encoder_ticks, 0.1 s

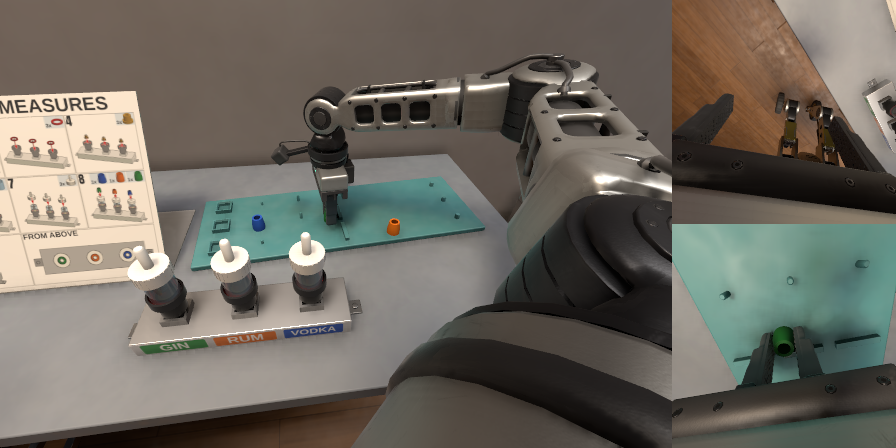R joints 97 72 -106 97 91 -81 -30, 425 -399 908, 0 0 -100, 82 -58 0, 23. L joints 140 40 -122 83 -54 99 -145, 452 250 1179, 0 0 -100, 0 -100 0, 110. Torso joints 402. Base. Head -47 41. Camera 97 -62 1284, 51 -56 -65, -74 -68 0
3151,2868,843,3155,3083,1129,1709,23,3646,2501,658,2994,1431,3169,400,110,402,0,0,2048,1509,2510

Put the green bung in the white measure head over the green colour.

3166,2870,855,3161,3089,1103,1712,20,3646,2502,658,2994,1431,3169,400,110,402,0,0,2048,1510,2510
